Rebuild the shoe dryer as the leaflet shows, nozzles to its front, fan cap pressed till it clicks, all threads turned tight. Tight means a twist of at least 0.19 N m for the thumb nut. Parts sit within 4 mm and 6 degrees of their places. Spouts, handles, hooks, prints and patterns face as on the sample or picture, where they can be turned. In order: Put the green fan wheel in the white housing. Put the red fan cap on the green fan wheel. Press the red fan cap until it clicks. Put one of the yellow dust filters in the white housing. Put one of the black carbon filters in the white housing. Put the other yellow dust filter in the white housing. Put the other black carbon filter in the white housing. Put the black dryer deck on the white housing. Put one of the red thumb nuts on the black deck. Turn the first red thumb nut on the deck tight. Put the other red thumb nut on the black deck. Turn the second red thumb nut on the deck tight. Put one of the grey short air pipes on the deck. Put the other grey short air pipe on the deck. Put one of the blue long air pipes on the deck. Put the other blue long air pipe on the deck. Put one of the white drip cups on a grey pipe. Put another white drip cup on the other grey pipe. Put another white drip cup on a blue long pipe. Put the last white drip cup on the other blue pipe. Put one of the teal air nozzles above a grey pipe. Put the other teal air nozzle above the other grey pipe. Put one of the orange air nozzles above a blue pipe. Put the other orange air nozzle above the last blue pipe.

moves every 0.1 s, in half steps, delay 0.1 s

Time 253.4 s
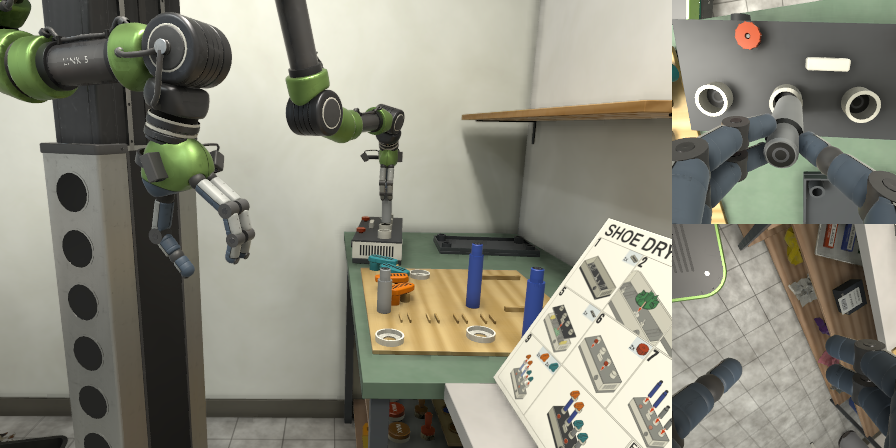C511 R461533387535593488588463469060t500461645i512538646m488538646e376470415 L539546609499600495521505598015t500518645i512486647m488486646e487487524

hold
L500496497
hold
hold
L500498497
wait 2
L497502497497500500500
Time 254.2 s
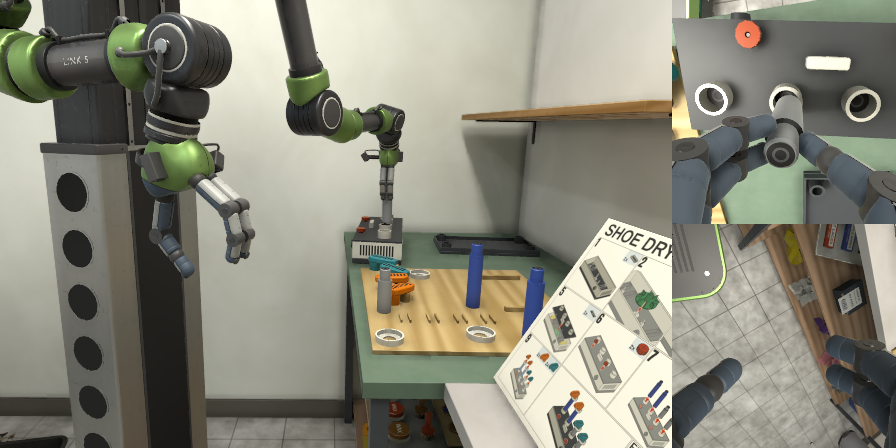C511 R461533387535593488588463469060t500461645i512538646m488538646e376470415 L540546609499600495521505598015t500518645i512486647m488486646e487487524

L496504496494500503500
L496506496494500503500
L497506497
L497508497
L499510499
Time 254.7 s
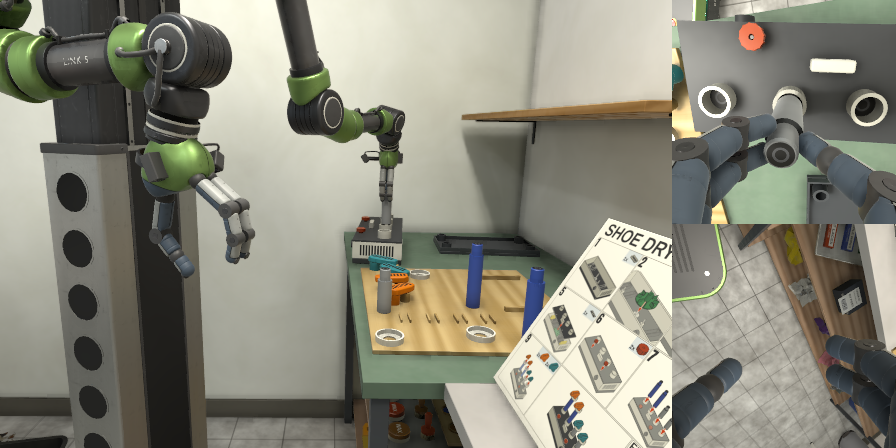C511 R461533387535593488588463469060t500461645i512538646m488538646e376470415 L539547609498600492521508597015t500518645i512486647m488486646e487487525

L499516499
L499522499
L497530497
L500536497
L500540497
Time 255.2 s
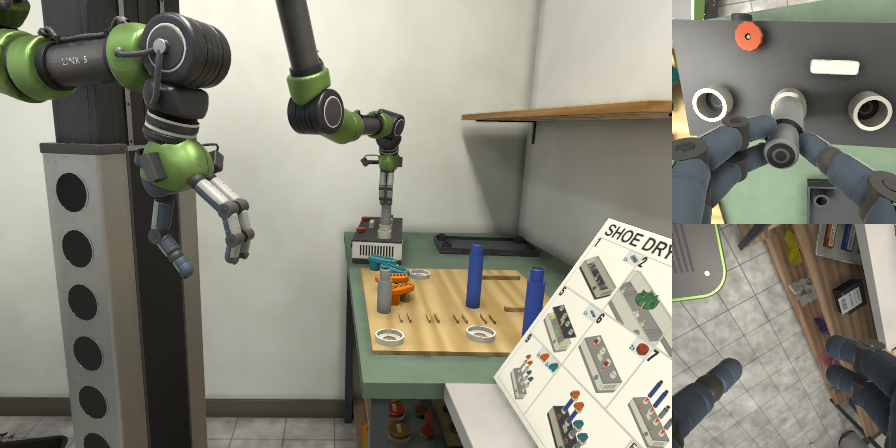C511 R461533387535593488588463469060t500461645i512538646m488538646e376470415 L539551609498600492521508597014t500518645i512486647m488486646e488487526

L500542497
L499534499
hold
hold
hold
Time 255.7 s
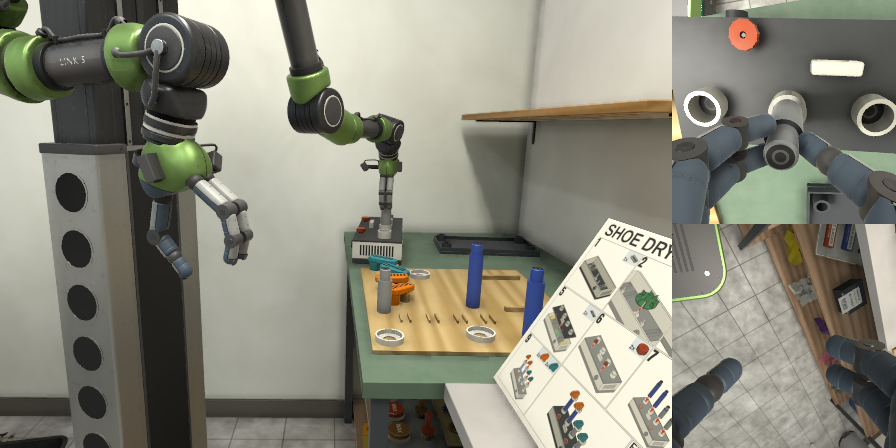C511 R461534386535593488588463469060t500461645i512538646m488538646e376470415 L539553609498600493521508598014t500517644i512486647m488486645e488486526

hold
L498516496t500498499i500503499m500502500
L498510496t500501500i500501500m500501500
L500504497t500502500i500498500m500499500
L499496499t500503500i500497500m500497500
L499480499t500504500i500495500m500495501
L498462496t500509501i500489500m500490501
